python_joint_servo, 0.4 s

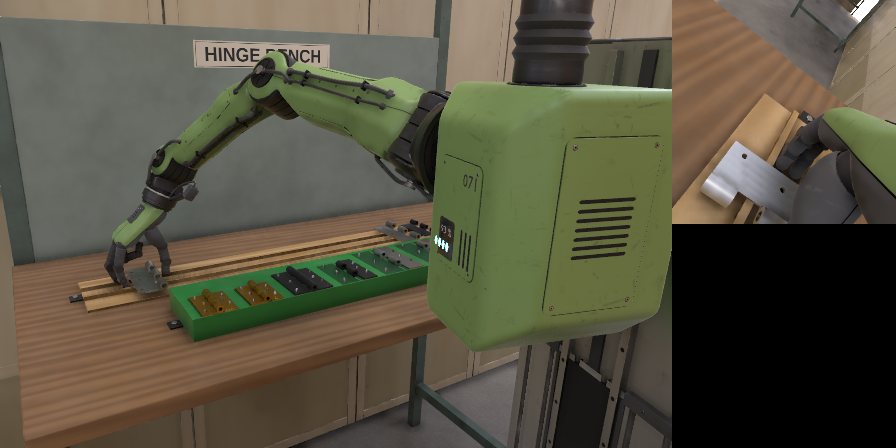R joints -58 116 60 38 101, 465 -591 25, -12 -5 -99, 95 29 -13, 62, tips 15 8 125, 24 85 126, 7 85 125, -10 40 66. Torso joints 652. Base. Camera 374 438 431, -26 -92 -29, -96 27 2
arm.servo_j([-1.010, 2.021, 1.049, 0.671, 1.757])
arm.gripper.move(0.062)
arm.move_thumb(0.015, 0.008, 0.125)
arm.move_index(0.024, 0.085, 0.126)
arm.move_middle(0.007, 0.085, 0.125)
arm.move_ring(-0.010, 0.040, 0.066)
torso.move(0.652)
base.move(0.000, 0.000, 0.000)

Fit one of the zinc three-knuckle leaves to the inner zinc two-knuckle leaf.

arm.servo_j([-1.019, 2.024, 1.046, 0.671, 1.759])
arm.gripper.move(0.037)
arm.move_thumb(0.016, 0.020, 0.124)
arm.move_index(0.023, 0.079, 0.125)
arm.move_middle(0.006, 0.079, 0.124)
arm.move_ring(-0.010, 0.040, 0.064)
